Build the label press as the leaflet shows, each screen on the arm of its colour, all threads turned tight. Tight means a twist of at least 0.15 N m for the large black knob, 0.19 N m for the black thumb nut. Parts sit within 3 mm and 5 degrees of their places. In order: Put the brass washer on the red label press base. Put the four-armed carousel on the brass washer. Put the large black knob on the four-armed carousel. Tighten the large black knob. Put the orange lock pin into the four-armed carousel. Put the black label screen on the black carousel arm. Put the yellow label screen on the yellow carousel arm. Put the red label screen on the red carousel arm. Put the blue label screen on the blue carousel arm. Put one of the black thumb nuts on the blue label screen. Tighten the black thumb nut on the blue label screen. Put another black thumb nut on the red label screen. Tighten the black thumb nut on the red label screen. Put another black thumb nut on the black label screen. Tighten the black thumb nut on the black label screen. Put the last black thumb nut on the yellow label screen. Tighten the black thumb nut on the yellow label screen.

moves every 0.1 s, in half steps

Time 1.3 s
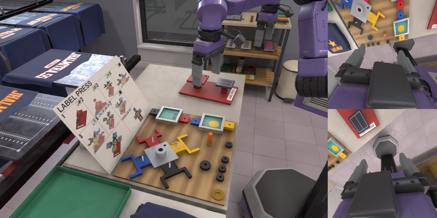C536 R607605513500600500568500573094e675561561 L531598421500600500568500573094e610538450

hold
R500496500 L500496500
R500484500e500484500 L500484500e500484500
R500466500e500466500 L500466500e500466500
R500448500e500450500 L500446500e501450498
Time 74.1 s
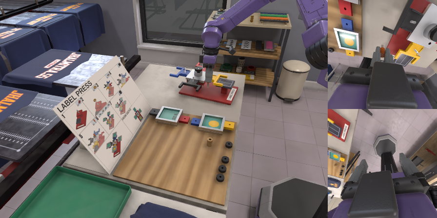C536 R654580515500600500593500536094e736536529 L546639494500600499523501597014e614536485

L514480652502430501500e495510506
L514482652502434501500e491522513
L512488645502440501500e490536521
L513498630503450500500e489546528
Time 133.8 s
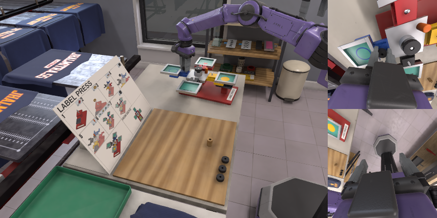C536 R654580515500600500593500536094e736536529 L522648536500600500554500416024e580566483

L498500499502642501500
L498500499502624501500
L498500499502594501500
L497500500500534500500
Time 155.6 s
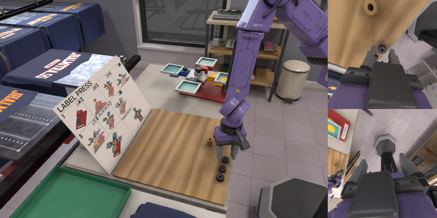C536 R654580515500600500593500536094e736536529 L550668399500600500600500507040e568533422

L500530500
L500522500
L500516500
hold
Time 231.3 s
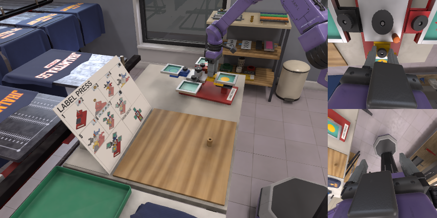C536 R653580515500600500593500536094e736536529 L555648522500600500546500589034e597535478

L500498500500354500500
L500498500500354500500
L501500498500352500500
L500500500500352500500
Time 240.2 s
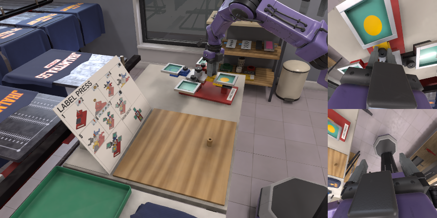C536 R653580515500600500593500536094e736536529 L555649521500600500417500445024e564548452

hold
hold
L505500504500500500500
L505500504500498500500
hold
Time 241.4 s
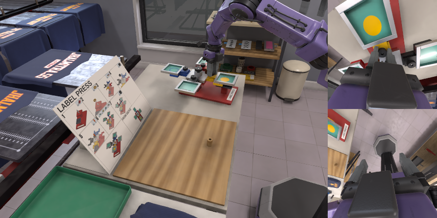C536 R653580515500600500593500536094e736536529 L555649522500600500417500445024e564548452

hold
L500500500
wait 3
L502500501500500500512
hold
hold
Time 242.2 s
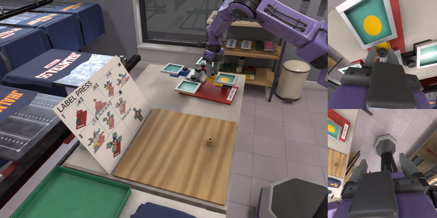C536 R653580515500600500593500536094e736536529 L555649522500600500417500445036e564548452

L500500500
L500496500
L502484501
L503466503500498500500
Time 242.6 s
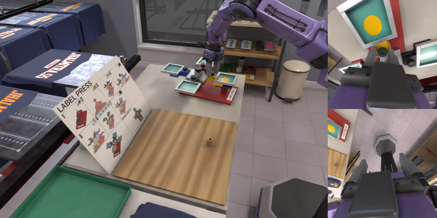C536 R653580515500600500593500536094e736536529 L555647522500600500417500445036e564548452

L506440500500496500500
L508418494500492500540
L518394476500484500540
L532384456500474500540
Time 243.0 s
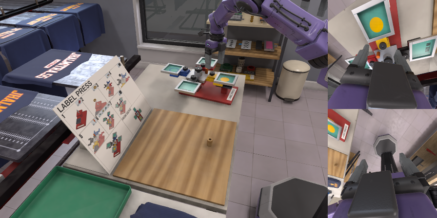C536 R653580515500600500593500536094e736536529 L557633520500600500420500440084e565542447

L547382433500466500519
L559398416500462500500
L562430413498464499500
L555468424498472499500e523470425
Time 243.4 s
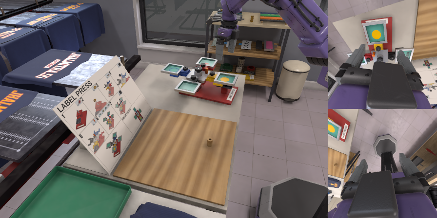C536 R654580515500600500593500536094e736536529 L566617507500600501435501424093e571530431

L537504448498480499500e510490458
L519524474e497502485
L506528490
L503522497
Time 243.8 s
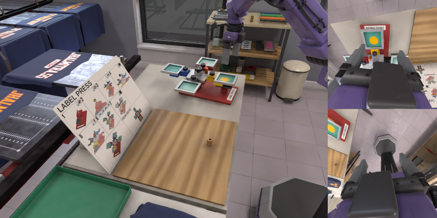C536 R653580515500600500593500536094e736536529 L570620502500600501440501420093e572529426

hold
L500504500
hold
hold
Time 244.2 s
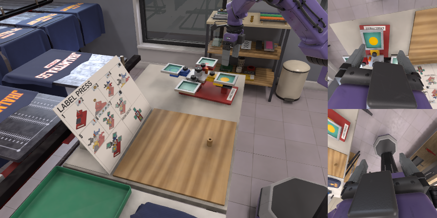C536 R654580515500600500593500536094e736536529 L570621502500600501439501420093e571529426

hold
hold
hold
hold
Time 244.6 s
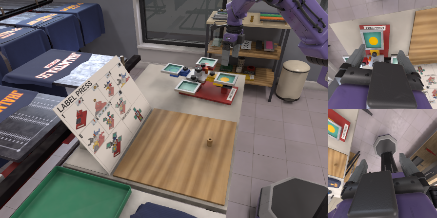C536 R653580515500600500593500536094e736536529 L570621502500600501439501420093e571529426

hold
hold
hold
hold
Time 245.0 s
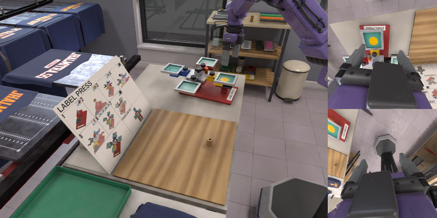C536 R653580515500600500593500536094e736536529 L570621502500600501439501420093e571529426

done
